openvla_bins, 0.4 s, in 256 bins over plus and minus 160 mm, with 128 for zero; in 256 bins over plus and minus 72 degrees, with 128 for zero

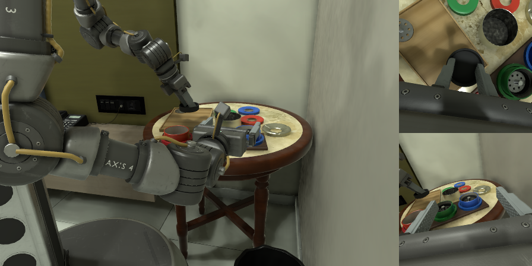R 81 -20 726, 38 -37 85, 92 11 -37, 110. L -38 -101 1027, 46 68 57, 53 31 -79, 40. Base. Camera 532, -4 -92 -38

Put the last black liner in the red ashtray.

128 128 128 128 128 128 255 108 154 69 128 139 133 104 128 128 128
